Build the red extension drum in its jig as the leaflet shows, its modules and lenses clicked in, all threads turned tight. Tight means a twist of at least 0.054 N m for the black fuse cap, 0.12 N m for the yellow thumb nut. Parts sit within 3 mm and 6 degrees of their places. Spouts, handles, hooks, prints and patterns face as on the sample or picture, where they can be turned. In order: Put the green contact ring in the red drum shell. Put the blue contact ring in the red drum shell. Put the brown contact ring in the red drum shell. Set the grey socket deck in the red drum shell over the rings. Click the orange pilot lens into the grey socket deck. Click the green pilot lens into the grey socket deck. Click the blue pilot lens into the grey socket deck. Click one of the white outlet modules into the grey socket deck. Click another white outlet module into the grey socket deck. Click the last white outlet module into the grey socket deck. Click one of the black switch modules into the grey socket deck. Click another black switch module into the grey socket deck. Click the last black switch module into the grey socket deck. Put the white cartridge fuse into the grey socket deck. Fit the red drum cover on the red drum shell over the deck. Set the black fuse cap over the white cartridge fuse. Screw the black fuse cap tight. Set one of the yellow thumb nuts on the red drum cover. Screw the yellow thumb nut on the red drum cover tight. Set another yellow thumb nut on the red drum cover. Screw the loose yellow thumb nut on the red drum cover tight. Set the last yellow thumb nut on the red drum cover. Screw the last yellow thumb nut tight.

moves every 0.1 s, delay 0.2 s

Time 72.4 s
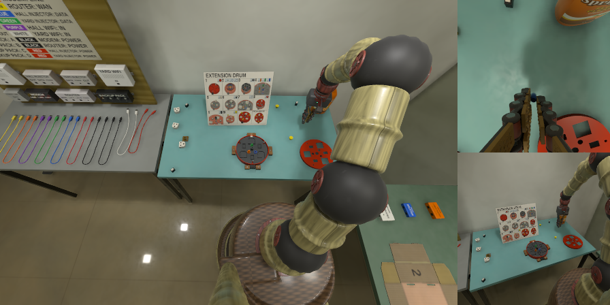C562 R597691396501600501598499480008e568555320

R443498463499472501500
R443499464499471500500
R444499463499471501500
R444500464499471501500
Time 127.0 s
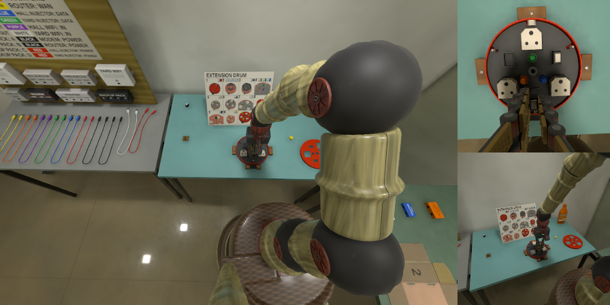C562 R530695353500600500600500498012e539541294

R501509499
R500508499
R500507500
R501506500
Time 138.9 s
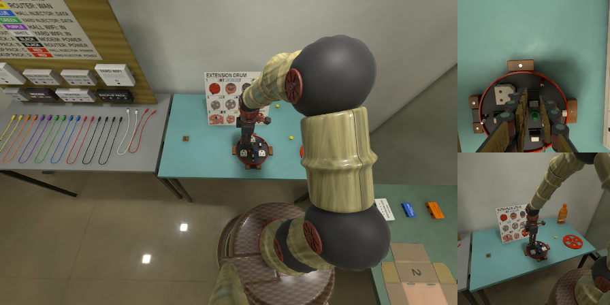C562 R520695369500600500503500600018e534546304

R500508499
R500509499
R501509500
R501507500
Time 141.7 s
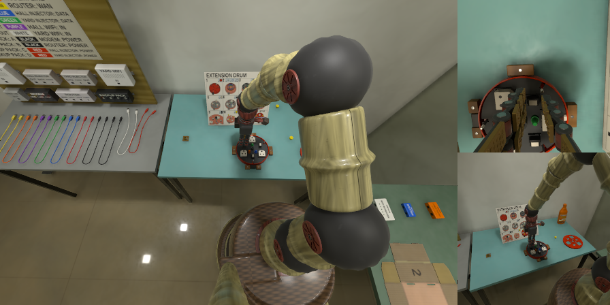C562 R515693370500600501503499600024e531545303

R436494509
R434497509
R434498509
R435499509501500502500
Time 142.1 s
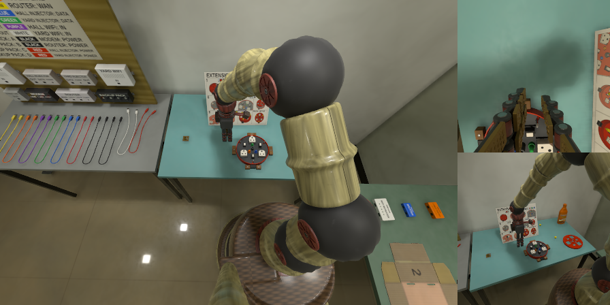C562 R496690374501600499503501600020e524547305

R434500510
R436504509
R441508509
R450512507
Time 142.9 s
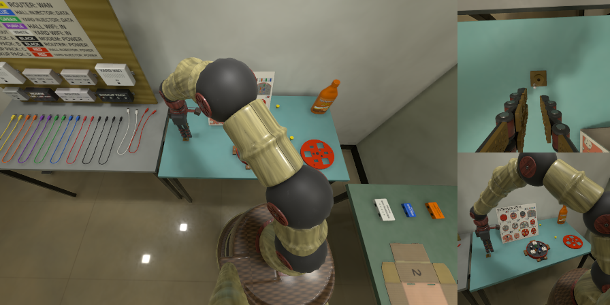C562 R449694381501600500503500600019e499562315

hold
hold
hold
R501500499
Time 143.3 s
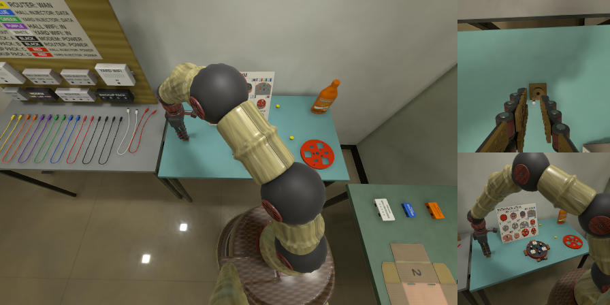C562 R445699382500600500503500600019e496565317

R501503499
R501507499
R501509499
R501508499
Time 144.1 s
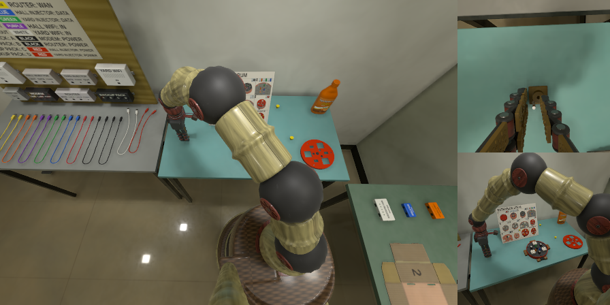C562 R445703382500600500503500600019e495567318

hold
hold
hold
hold
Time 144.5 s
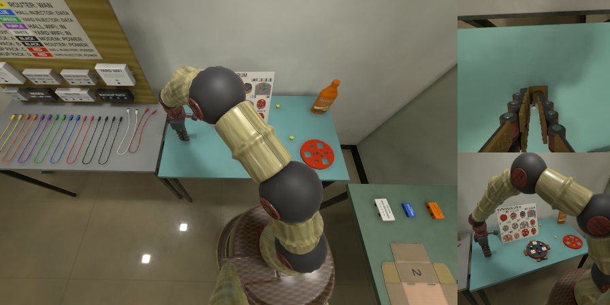C562 R445703382500600500503500600008e495567318

hold
hold
hold
hold
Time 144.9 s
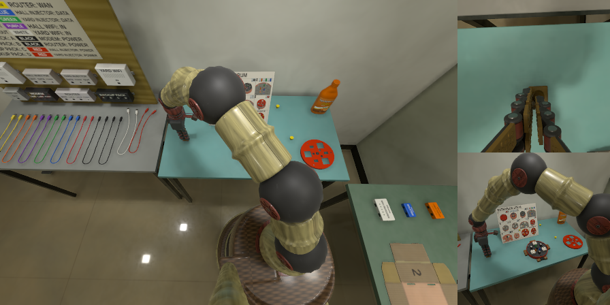C562 R445703382500600500503500600004e495567318

hold
R501496499
R501492499
R502484499
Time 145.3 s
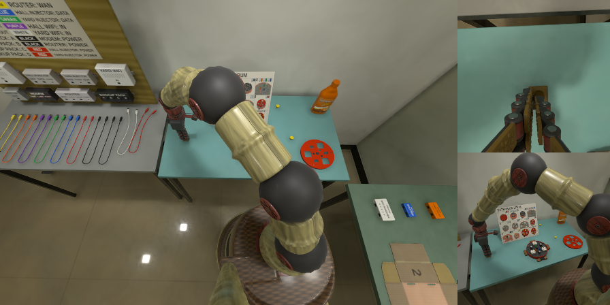C562 R445703382500600500503500600003e495567318

R505477498
R514470497
R525468495
R540472492
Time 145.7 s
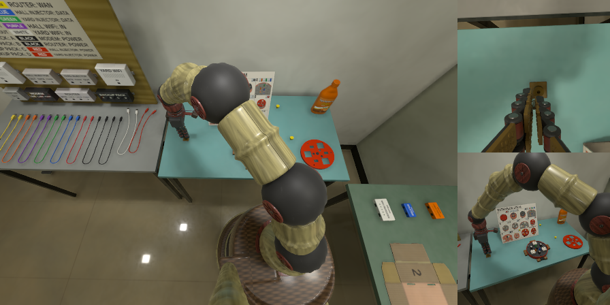C562 R446697381500600500503500600003e497564316

R552479489
R561487488
R563491488
R565496487
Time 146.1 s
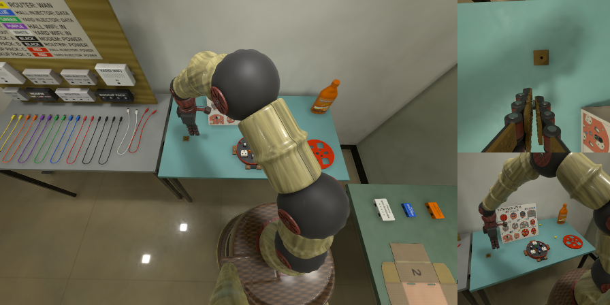C562 R463687378499600501503499600003e507554310

R565498487
R565499487
R565499487
R564500487
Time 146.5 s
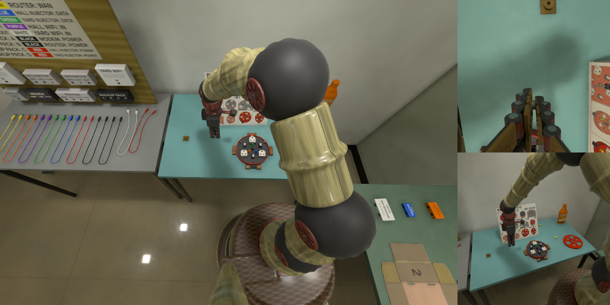C562 R488686373499600500503500600003e520546304

R563501487
R558503489
R552506490
R540509492
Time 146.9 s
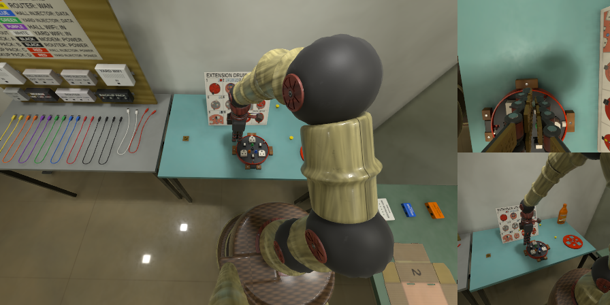C562 R513687367499600500503500600003e532542299

R528509494
R516507497
R508505498
R503502499
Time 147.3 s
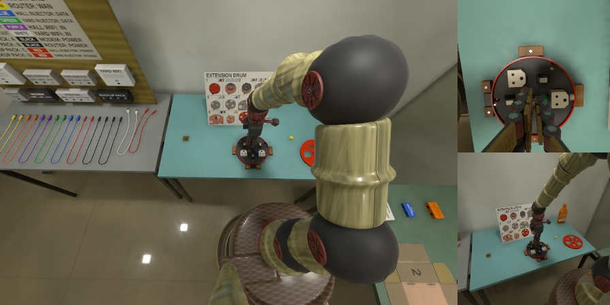C562 R527691364499600500503500600003e538542298

hold
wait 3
R501500499
R501502499
R501504499
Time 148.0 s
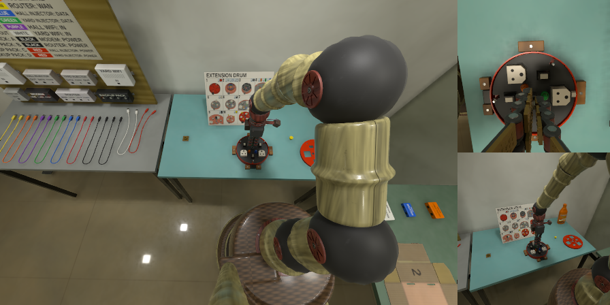C562 R528692364500600500503500600003e538542298

R501504499
R501504499
R501504499
R500505499
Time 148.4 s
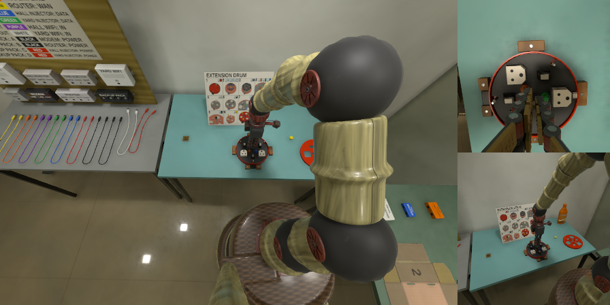C562 R529694364500600500503500600003e538543299

R500505499
R501505500
R501504500
R501504499
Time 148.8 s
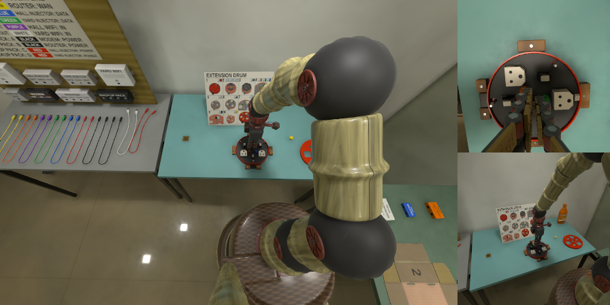C562 R528696364500600500503500600003e538544301

R501503499
hold
R501500499
hold
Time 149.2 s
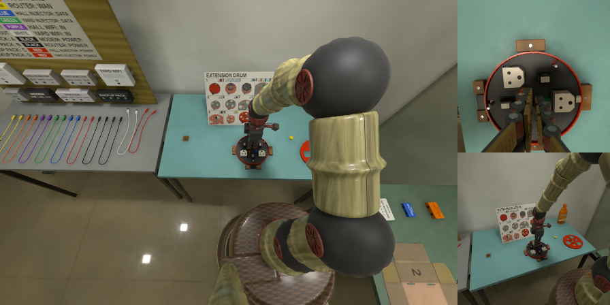C562 R528698364500600500503500600003e538545303

hold
hold
R501498499500500500510
R501498499500500500507
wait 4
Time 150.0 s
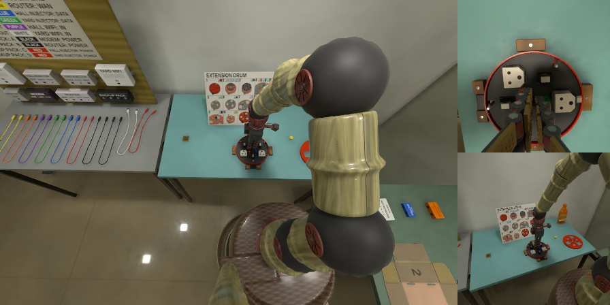C562 R529699364500600500503500600003e538546303

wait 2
R500498499
R500495499
R503490499
R509484499500502500500
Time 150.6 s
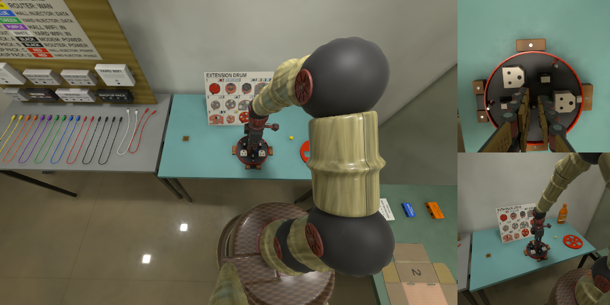C562 R528699364500600500503500600013e538545302

R520481498500507500500
R533480497501514500500
R547484495500522500518
R558489494500529499500
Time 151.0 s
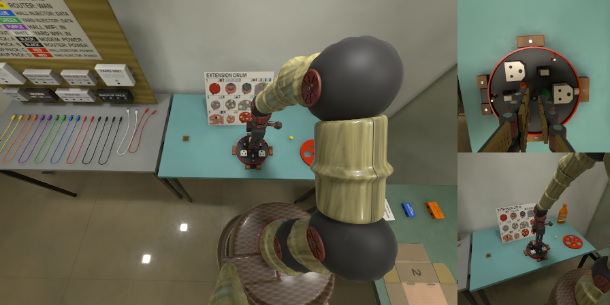C562 R532694364500600500507500600013e540543299

R565494494500534499500
R567497494500537499500
R568500493499540499500
R567504493499541499500
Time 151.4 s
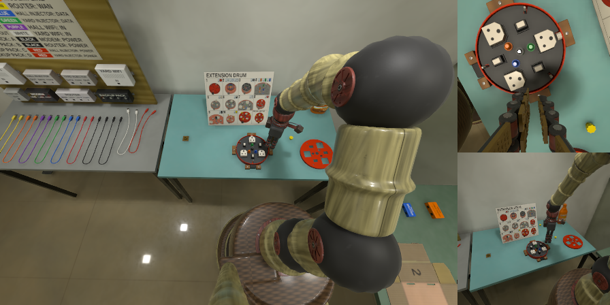C562 R553689362500600501542499591014e548540294

R563509493500541499500
R556514494500539499500
R545518494500535499500
R531520497500530498500
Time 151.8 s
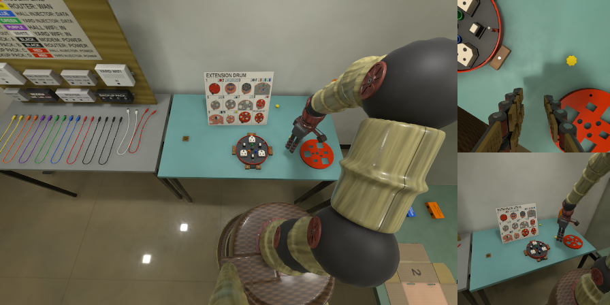C562 R579691359499600500584501554031e558542296

R518518497500523498500
R508512499500516499500
R502506499500509499500
hold
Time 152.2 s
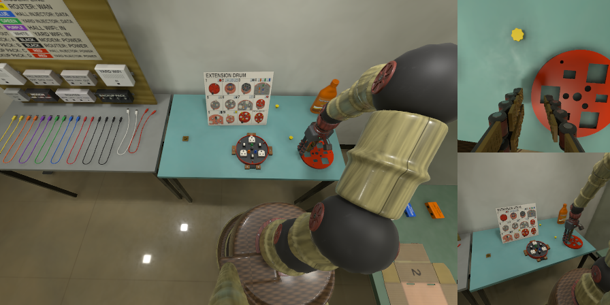C562 R593699357500600499599500515031e566546300

hold
hold
hold
hold
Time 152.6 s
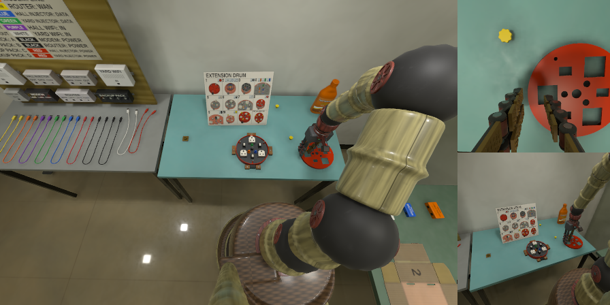C562 R593701357500600499600500506031e567547302

hold
R499499499
hold
hold
R499498499
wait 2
R499501500
R499505501501500500500
R499510500
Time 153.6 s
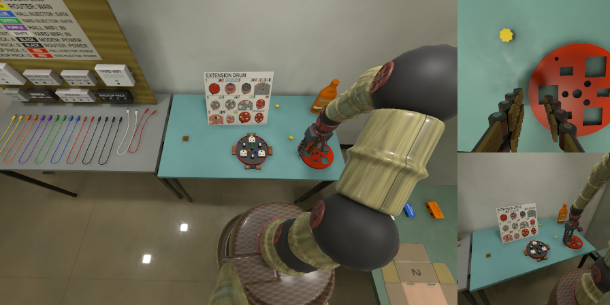C562 R593701357500600499600500507031e567547302

R499513500
R500512499
R500508499
R500503500
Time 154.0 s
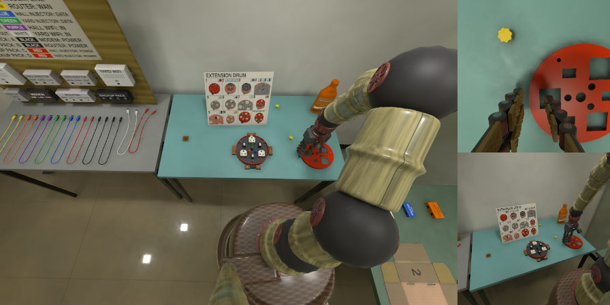C562 R593705357500600500600500507031e568550304

hold
hold
R499498499500500500476
hold
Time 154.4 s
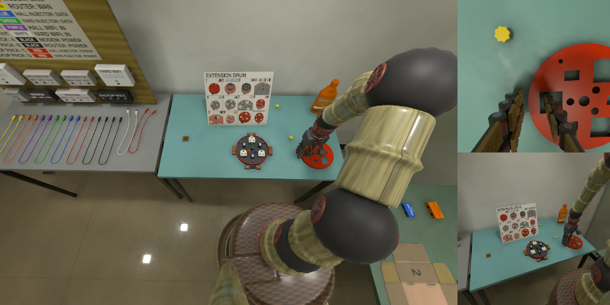C562 R593707357500600500600500507031e568551306

hold
hold
hold
hold
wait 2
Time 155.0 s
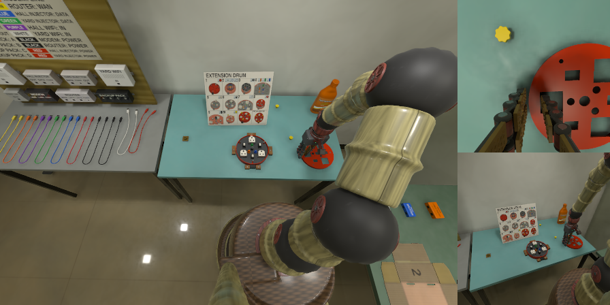C562 R593707357500600500600500507018e568551306

hold
hold
hold
hold
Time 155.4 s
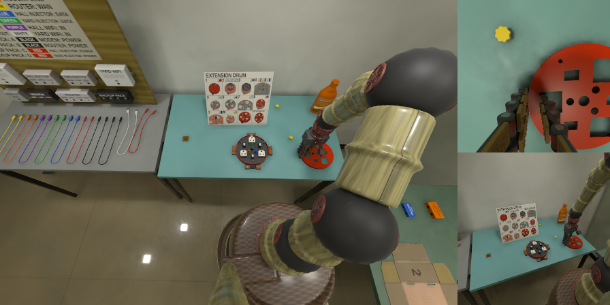C562 R593707357500600500600500507016e568551306

R500496499
R500492499
R499485499
R497478500500501500500
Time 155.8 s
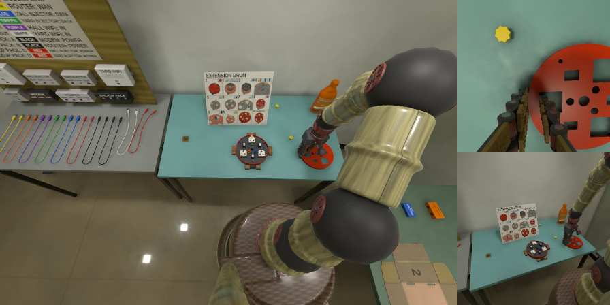C562 R593707357500600500600500507016e568551305

R491471503500506500500
R482468506500512500500
R469470511500520500500
R457474516500526500500
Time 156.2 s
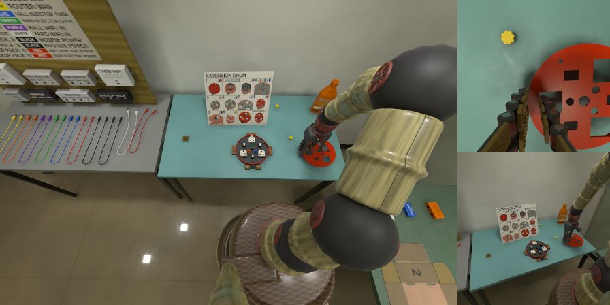C562 R591700358500600500600500504016e565547301

R447482520500532500500
R442489521500537501500
R441495522501540501500
R441498522501542501500
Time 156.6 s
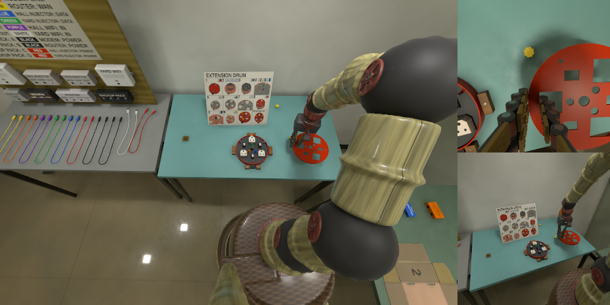C562 R576690364501600500595499470016e557542298

R441500522501542501500
R442502521501542501500
R447504519501540501500
R453506517501537502500
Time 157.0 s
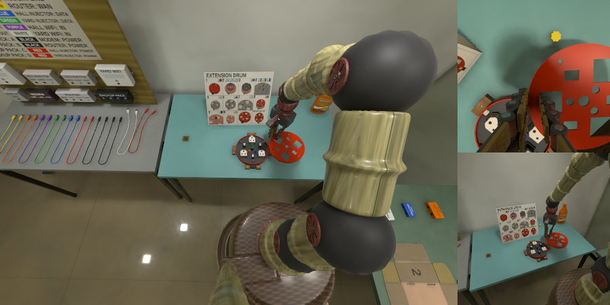C562 R553689374502600499563499423016e548543303

R465508513501532502500
R476509508501527501500
R487508505501519501500
R494505502501511501500
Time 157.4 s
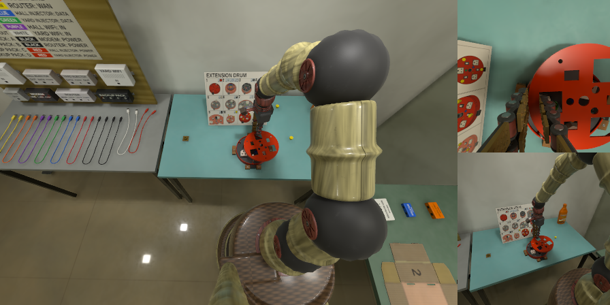C562 R534691381501600499517499401016e540547309

R499502500500505501500
hold
hold
hold
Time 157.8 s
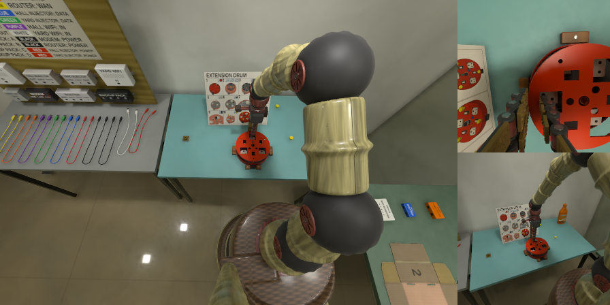C562 R530694382500600500498500400016e538549311

hold
hold
R502498499
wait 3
R501499500
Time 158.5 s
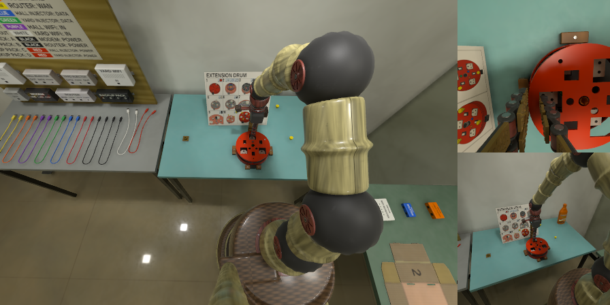C562 R531694382500600500498500400016e539549311

R502500500500500499500
R502502499
R502503499
R501504499
R501504499
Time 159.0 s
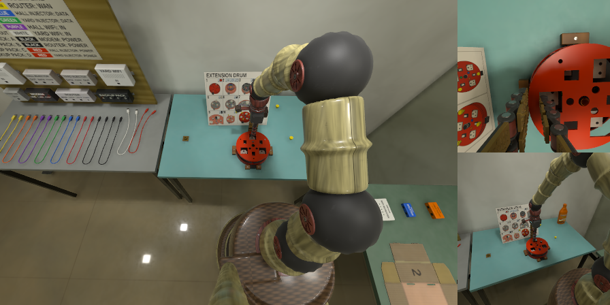C562 R531695382501600500497500400016e538549312

R501505499
R501504499
R501504499
R501503499
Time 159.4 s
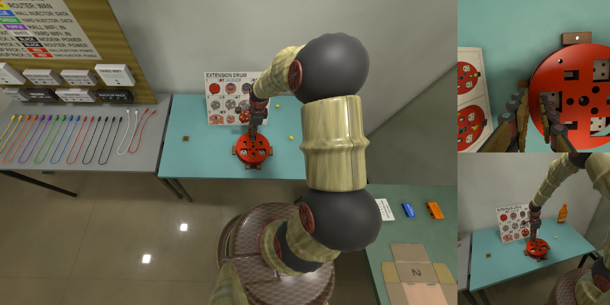C562 R531698382501600500497500400016e538551313

R501502499
hold
hold
R501499500500500500510
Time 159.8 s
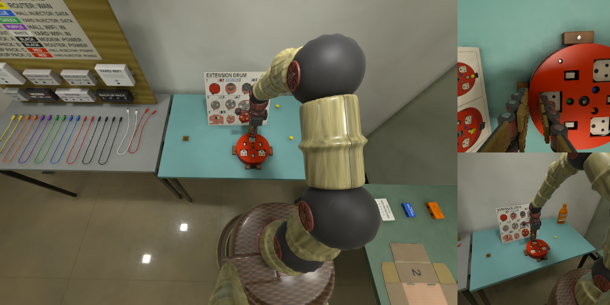C562 R531699382501600500497500400016e538551314

R501499500501500500509
hold
R500499499
hold
hold
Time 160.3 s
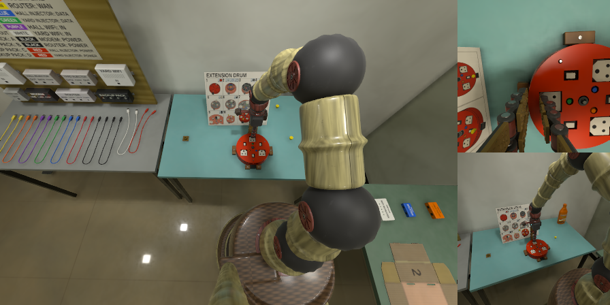C562 R531699383501600501498501400018e538551314

hold
hold
R501497499
R501493499
R501484499
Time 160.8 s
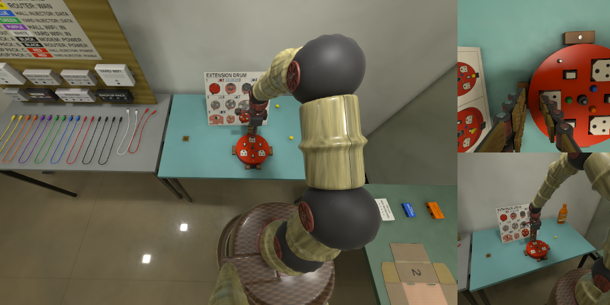C562 R531699383501600501498501400024e538551314

R501474499
R500462500
R500453501499500500511
R500443504
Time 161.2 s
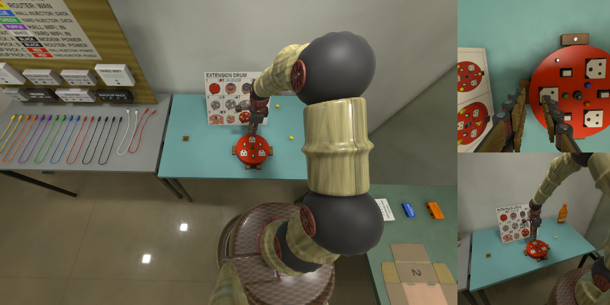C562 R531692382501600501497501400025e539548310

R500438507
R499435511
R498436515
R497439522
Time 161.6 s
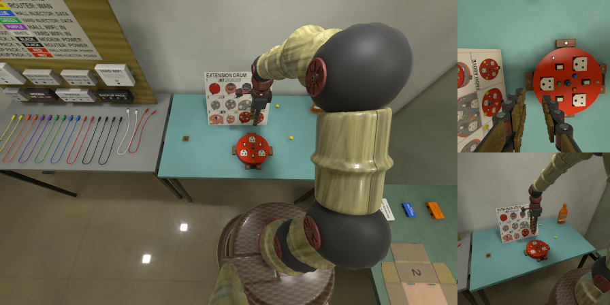C562 R531670385501600501498501400025e540540301

R496443529
R494451538
R493459546
R492472554
